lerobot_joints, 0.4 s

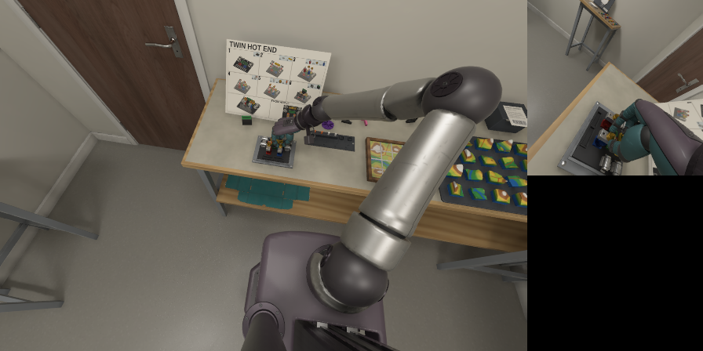R joints 24 58 42 96 9 32 -94, 521 169 85, 0 4 -100, 7 100 4, 3, tips 10 33 124, 18 58 126, 6 44 74, -10 41 66, -21 39 59. Torso joints 774. Base. Camera 6 163 791, 46 7 -88, 14 -99 0
{"j1.pos": 23.9, "j2.pos": 57.6, "j3.pos": 41.5, "j4.pos": 95.6, "j5.pos": 9.4, "j6.pos": 31.5, "j7.pos": -93.8, "grip.pos": 3, "thumb_x.pos": 10.2, "thumb_y.pos": 33.4, "thumb_z.pos": 124.1, "index_x.pos": 17.9, "index_y.pos": 58.0, "index_z.pos": 125.6, "middle_x.pos": 6.5, "middle_y.pos": 44.0, "middle_z.pos": 74.1, "ring_x.pos": -9.5, "ring_y.pos": 40.9, "ring_z.pos": 65.9, "little_x.pos": -21.1, "little_y.pos": 39.1, "little_z.pos": 59.4, "t1.pos": 774.5, "forward.pos": 0.0, "left.pos": 0.0, "turn_left.pos": 0.0}

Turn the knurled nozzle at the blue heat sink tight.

{"j1.pos": 23.9, "j2.pos": 57.6, "j3.pos": 41.5, "j4.pos": 95.6, "j5.pos": 9.4, "j6.pos": 31.5, "j7.pos": -93.8, "grip.pos": 7, "thumb_x.pos": 15.4, "thumb_y.pos": 29.0, "thumb_z.pos": 124.2, "index_x.pos": 14.9, "index_y.pos": 62.7, "index_z.pos": 125.5, "middle_x.pos": 6.5, "middle_y.pos": 43.9, "middle_z.pos": 73.3, "ring_x.pos": -9.5, "ring_y.pos": 40.9, "ring_z.pos": 66.1, "little_x.pos": -20.9, "little_y.pos": 39.1, "little_z.pos": 59.4, "t1.pos": 774.5, "forward.pos": 0.0, "left.pos": 0.1, "turn_left.pos": 0.0}
